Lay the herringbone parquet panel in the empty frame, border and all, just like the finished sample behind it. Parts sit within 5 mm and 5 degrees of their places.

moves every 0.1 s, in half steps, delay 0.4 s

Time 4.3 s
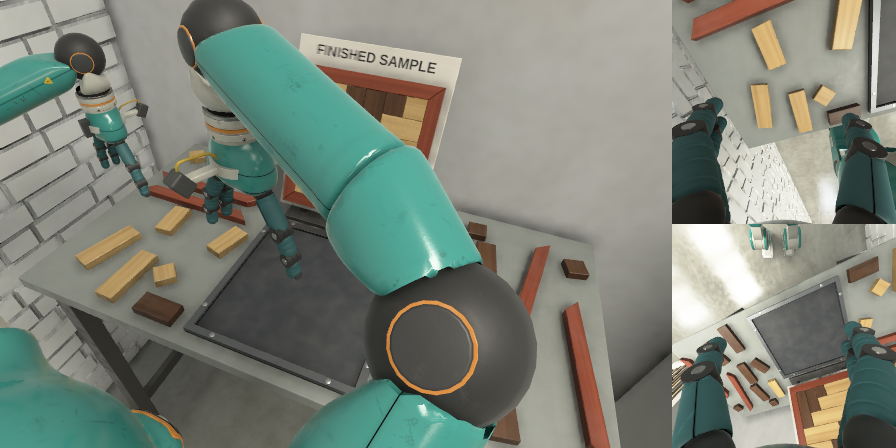C542 R476590341500600500426500567126t500425646i512574647m488574647e517553283 L396623420500600500574500433126t500575645i512426647m488426647e338591378

hold
B502498503
B507494512
B515488525
B523482537
B530476547
B535472555
B539470561
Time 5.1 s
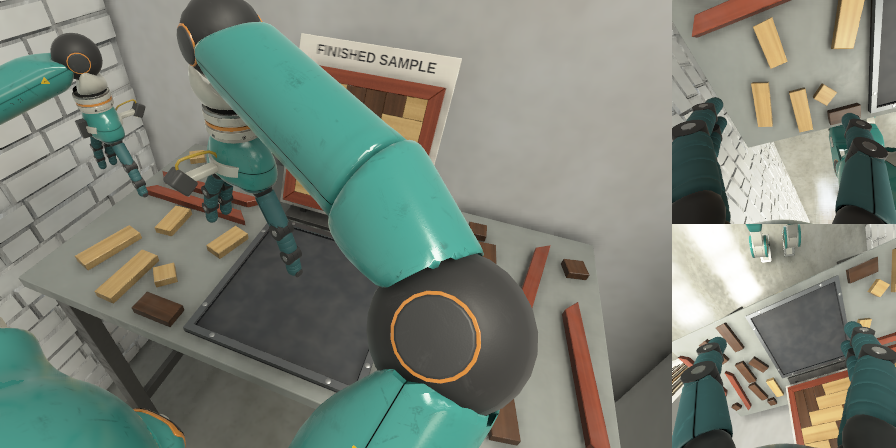C542 R476590343500600500424501565126t500425646i512574647m488574647e519553284 L395623419500600501575500434126t500575645i512426647m488426647e338591377

B542468567
B543468568
B542468567
B541469565
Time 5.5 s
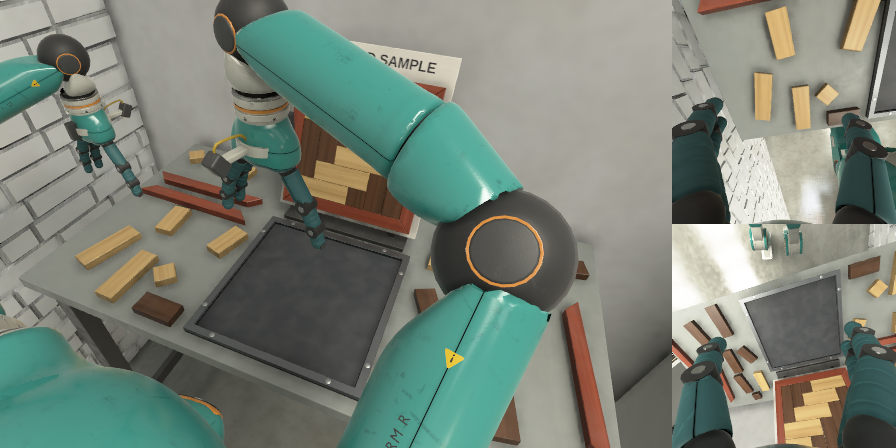C542 R482590353500600500416500554126t500425646i512574647m488574647e530553300 L390622417500600501584500446126t500575645i512426647m488426647e339591368

B538471560
B533475553
B527479544
B520484533
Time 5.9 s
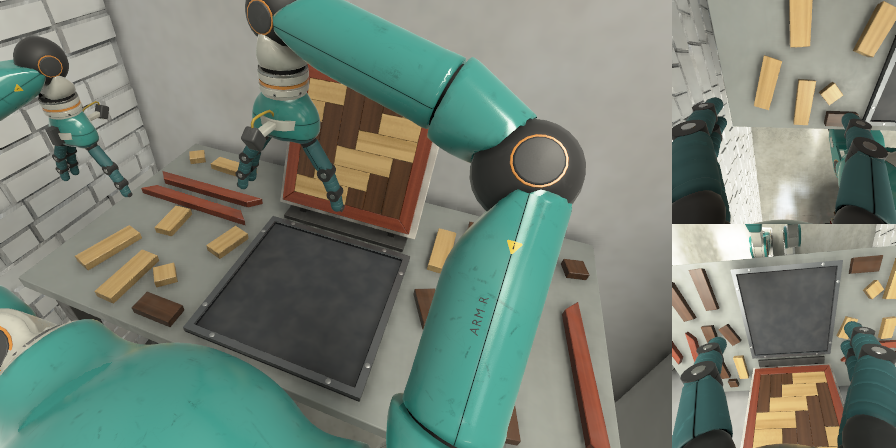C542 R486590369500600500407500536126t500425646i512574647m488574647e544553326 L383623413500600501593500464126t500575645i512426647m488426647e343591355

B512490520
B505496508
hold
hold
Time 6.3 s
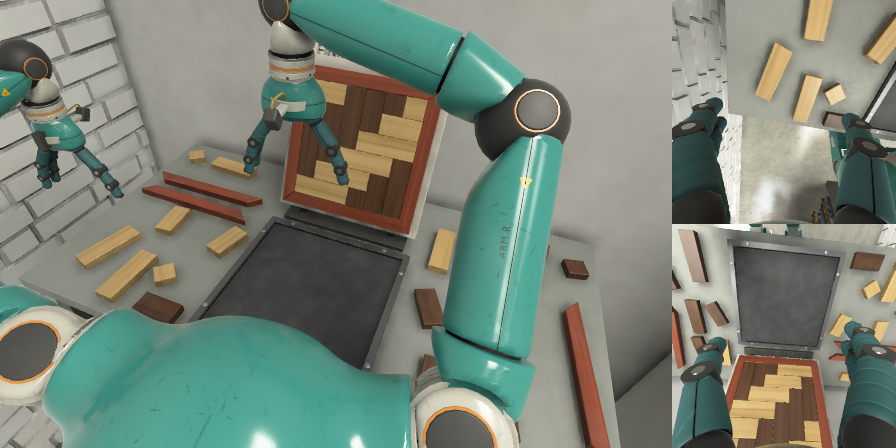C542 R487591381500600499402500521126t500425646i512574647m488574647e551553349 L378623409500600501598500478126t500575645i512426647m488426647e348591345

hold
hold
hold
hold
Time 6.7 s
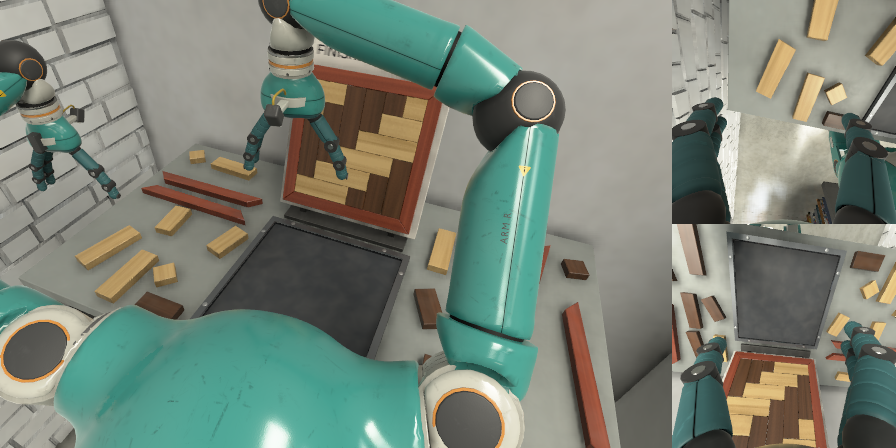C542 R486590383500600500402500519126t500425646i512574647m488574647e552553355 L377623409500600501598500481126t500575645i512426647m488426647e349591343

hold
hold
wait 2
L500502500e497506503
Le498510506
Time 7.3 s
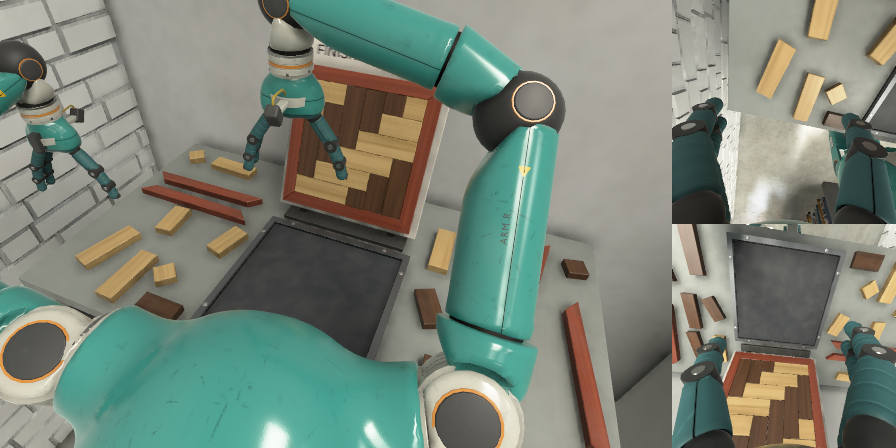C542 R486590383500600500402500519126t500425646i512574647m488574647e552553354 L377623409500600500598500481126t500575645i512426647m488426647e349591343

L502500501
hold
hold
Le497508503
L502502501
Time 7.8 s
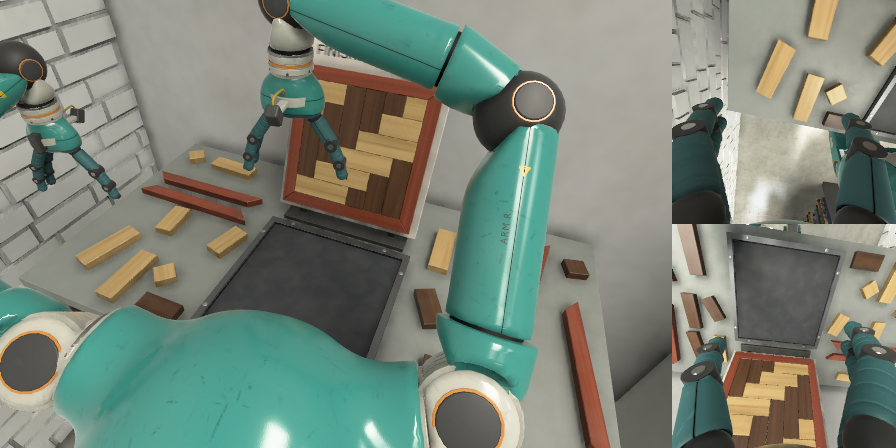C542 R486590383500600500402500519126t500425646i512574647m488574647e552553354 L377622409500600501598500481126t500575645i512426647m488426647e349592344

Le498510506
L501502498498502499500
hold
L500502500e498510506
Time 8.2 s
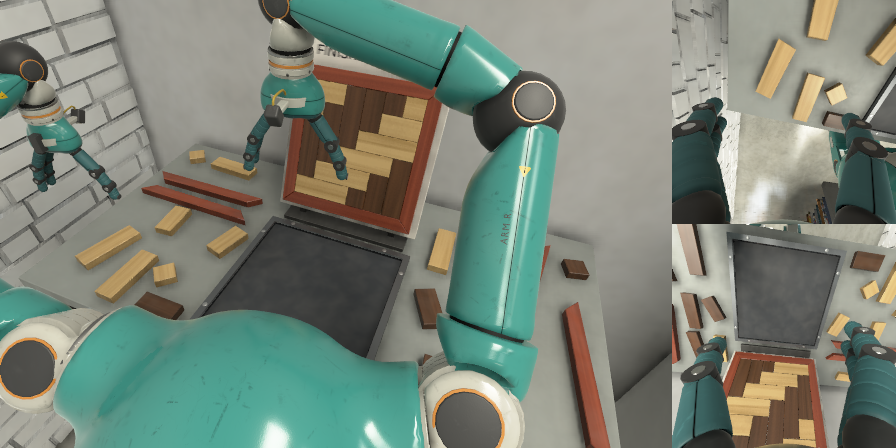C542 R486590383500600500402500519126t500425646i512574647m488574647e552553354 L377622409500600501598501481126t500575645i512426647m488426647e349593344

Le498514509
L503500503
Le499510507
hold
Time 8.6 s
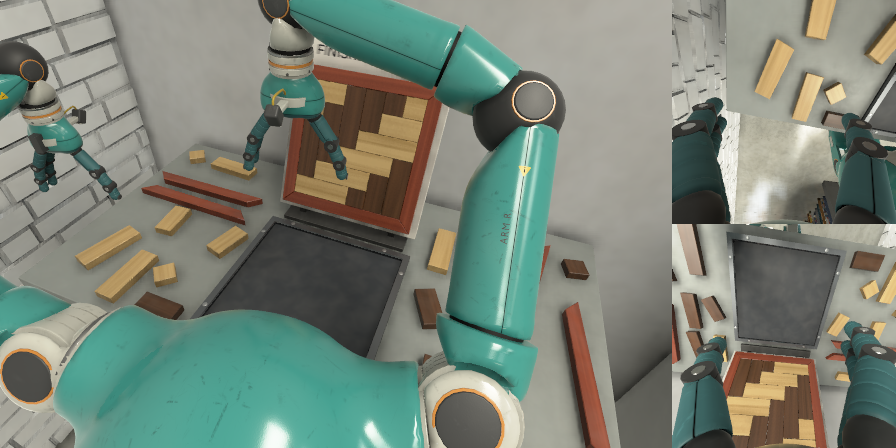C542 R486590383500600500402500519126t500425646i512574647m488574647e552553354 L377623408500600500598500480126t500575645i512426647m488426647e349594345

Le499510504
hold
hold
hold
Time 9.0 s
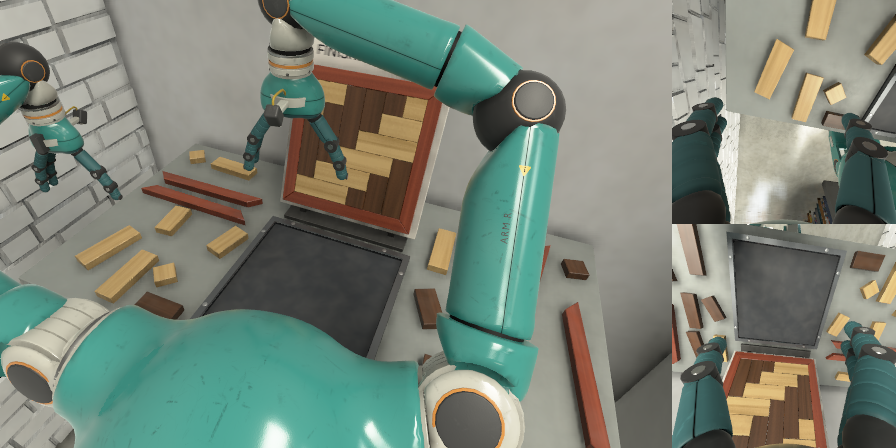C542 R486590383500600500402500519126t500425646i512574647m488574647e552553354 L377623409500600501598500480126t500575645i512426647m488426647e348596347

hold
L502500501e501506506
Le499512507
hold
hold
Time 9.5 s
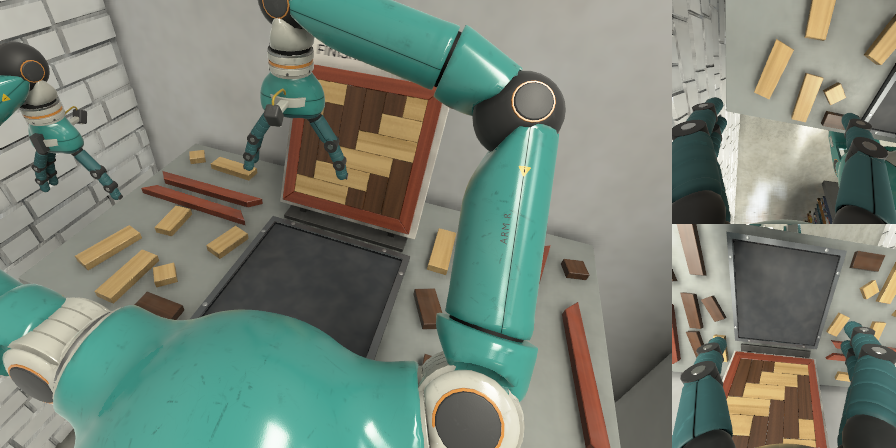C542 R486590383500600500402500519126t500425646i512574647m488574647e552553354 L377623408500600500598500481126t500575645i512426647m488426647e348597347

hold
R507504501t500508500i500492500m500492500 L498506499500500497500t500492500i500509500m500509500
R519510502500502500500t500512500i500488500m500488500 L497514497502500494500t500488500i500512500m500512500e492522494
R547524503500504500500t500511500i500489500m500489500 L494536492505500491500t500488500i500511500m500511500e483552483
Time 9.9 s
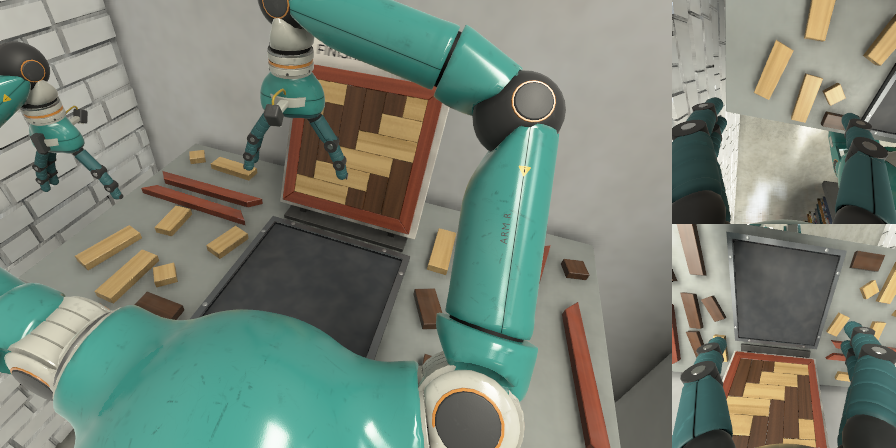C542 R486590383500600500402500519126t500425646i512574647m488574647e552553354 L377623409500600501598500481126t500575645i512426647m488426647e348599348

R576540503500506500500t500509499i500490499m500490499 L486560489507500488500t500491499i500511499m500511499e478582477
R606556507500508500500t500507500i500489500m500489500 L481582495510500485500t500493500i500511500m500511500e480602471
R626568508500510500500t500506500i500489500m500489500 L478594508511500483500t500494500i500511500m500511500e487606471
R634572507500510500500t500506500i500488500m500488500 L487588538511498483500t500494500i500512500m500512500e497572487
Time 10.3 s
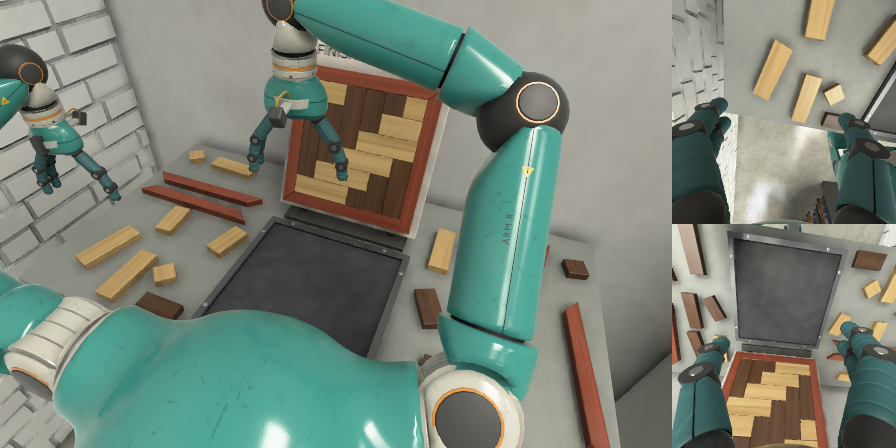C542 R489592383500600500402500520113t500434646i512564647m488564647e557554354 L377625408503600502598498481114t500566646i512436647m488436647e346604347

R637572507500510500500t500507500i500489500m500489500 L501572568510496485500t500493500i500512500m500512500
R636572509500512500500t500507500i500489500m500489500 L520548589505486488500t500493500i500512500m500512500
R631570507498510499500t500508500i500488500m500488500 L536530595499474492500t500492500i500512500m500512500
R617562506498508499500t500508500i500488500m500488500e566542445 L544516585495464493500t500492500i500512500m500512500
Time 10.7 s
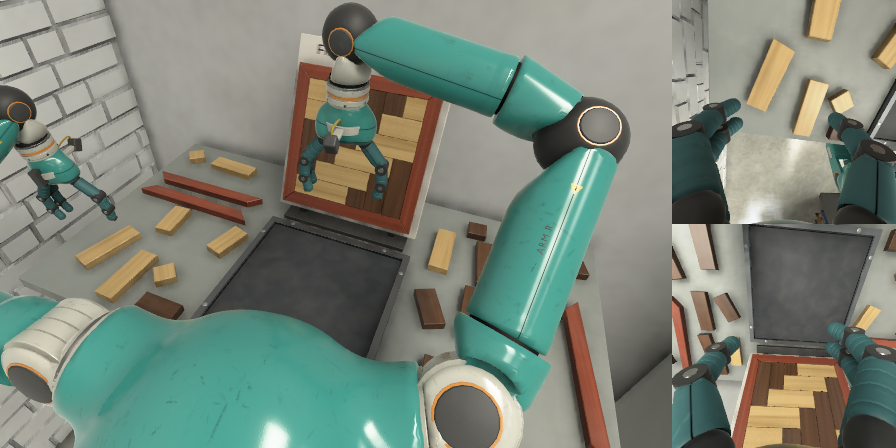C542 R509603384500600500403500525095t500442646i512554647m488554647e574560351 L373640408513599508597489480095t500558646i512446647m488446647e344621342

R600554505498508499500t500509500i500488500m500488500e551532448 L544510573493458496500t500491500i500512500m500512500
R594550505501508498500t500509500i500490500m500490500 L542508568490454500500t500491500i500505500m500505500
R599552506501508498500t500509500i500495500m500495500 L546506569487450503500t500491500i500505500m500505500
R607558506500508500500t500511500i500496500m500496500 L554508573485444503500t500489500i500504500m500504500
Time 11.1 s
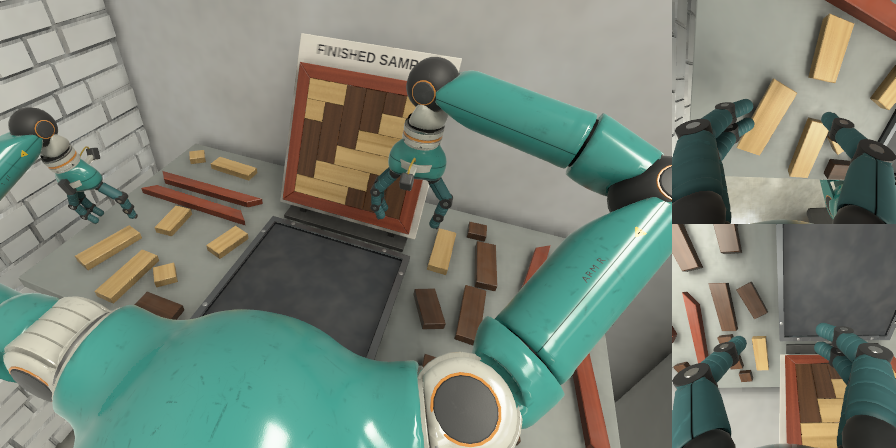C542 R538618386500600500405500533075t500450646i512541647m488541647e596572340 L377652425521597513597480489074t500550646i512460647m488460647e346620349

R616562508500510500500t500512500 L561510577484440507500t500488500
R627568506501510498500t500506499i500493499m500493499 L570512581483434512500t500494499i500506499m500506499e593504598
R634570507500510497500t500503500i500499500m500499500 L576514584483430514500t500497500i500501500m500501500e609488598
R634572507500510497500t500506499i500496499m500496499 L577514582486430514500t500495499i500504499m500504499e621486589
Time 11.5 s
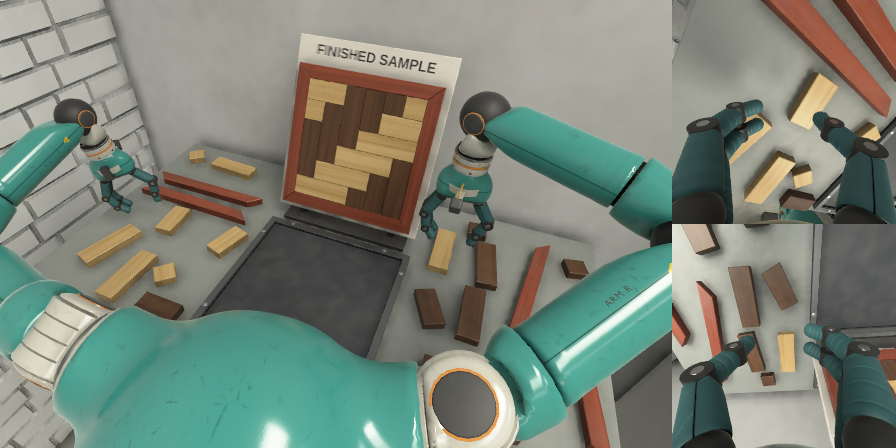C542 R559630387500600500408500538053t500460646i512529647m488529647e606580330 L385654440518598512595480524054t500540646i512469647m488469647e354621365

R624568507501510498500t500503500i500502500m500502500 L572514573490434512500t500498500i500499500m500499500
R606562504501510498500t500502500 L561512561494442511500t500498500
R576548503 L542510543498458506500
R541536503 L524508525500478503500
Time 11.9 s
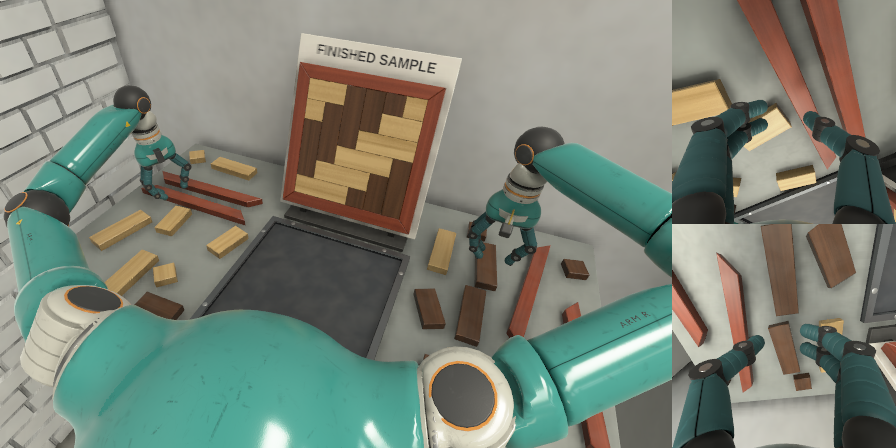C542 R585644389500600500411500545039t500469645i512525646m488525646e613587319 L399657457508600505573491568039t500531645i512474646m488474646e374622386

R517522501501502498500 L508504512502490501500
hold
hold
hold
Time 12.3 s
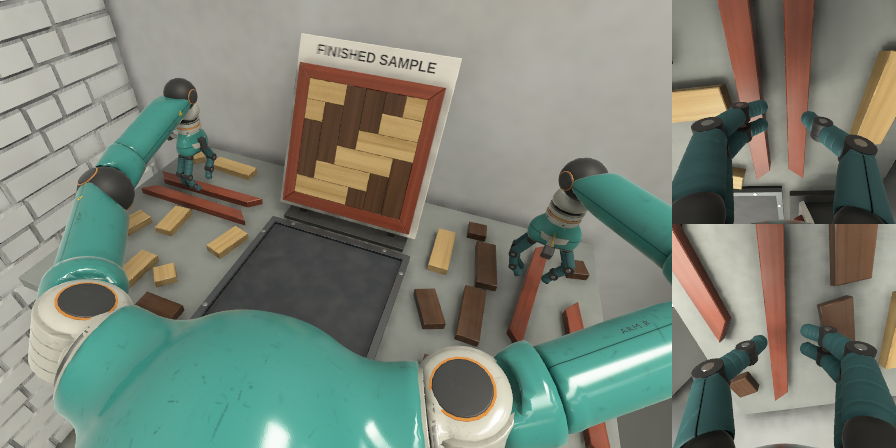C542 R609658390500600500414500550037t500472645i512526646m488526646e615592316 L413660470500600500538500592037t500528645i512474646m488474646e399618399

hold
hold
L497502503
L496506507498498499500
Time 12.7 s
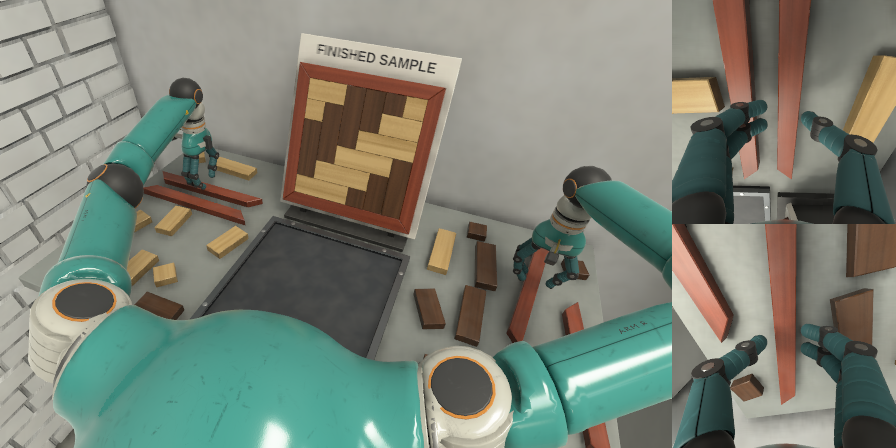C542 R610660390500600500414500551037t500472645i512527646m488527646e615593316 L413660471500600500536500593037t500528645i512474646m488474646e400618400

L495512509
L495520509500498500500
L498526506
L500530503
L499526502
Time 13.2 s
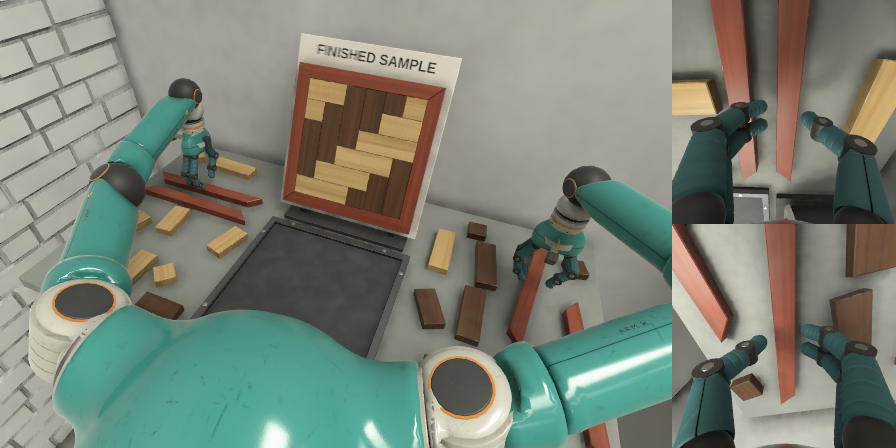C542 R610660390500600500414500551037t500472645i512527646m488527646e615593316 L413661472501600499535500594037t500528645i512474646m488474646e401617400

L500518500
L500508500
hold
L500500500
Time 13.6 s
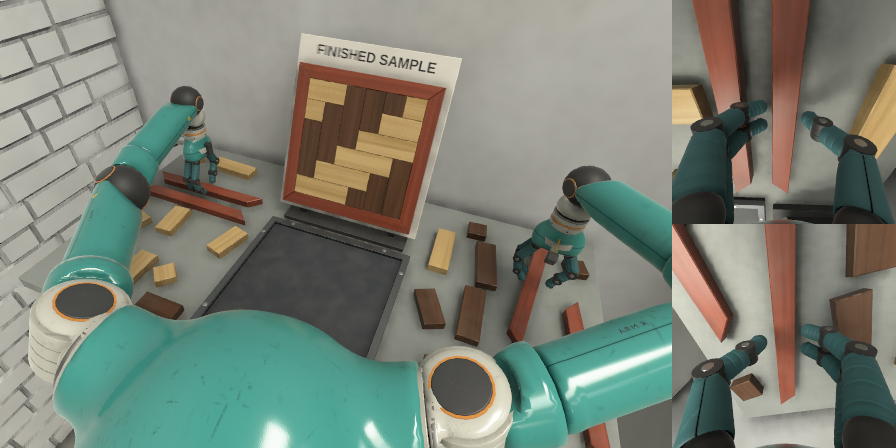C542 R610660390500600500414500551037t500472645i512527646m488527646e615593316 L412666473500600500534500594037t500528645i512474646m488474646e403619400

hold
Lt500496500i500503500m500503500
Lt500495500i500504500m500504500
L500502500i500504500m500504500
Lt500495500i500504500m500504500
